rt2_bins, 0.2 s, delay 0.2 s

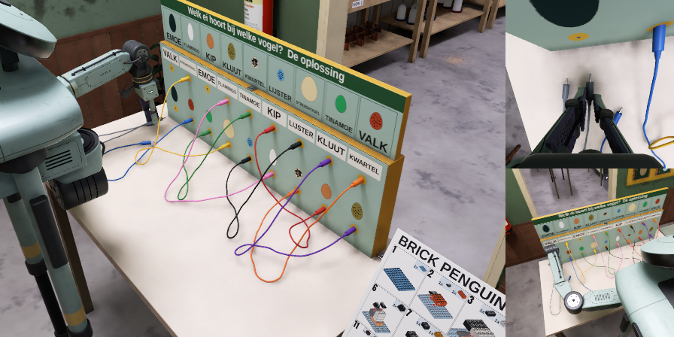R 648 413 58, 11 -2 -99, -12 -99 0, 12. Base. Camera -58 -990 922, 52 63 -58, 77 -64 0

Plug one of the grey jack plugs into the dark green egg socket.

0 138 129 130 129 127 134 255 128 128 128
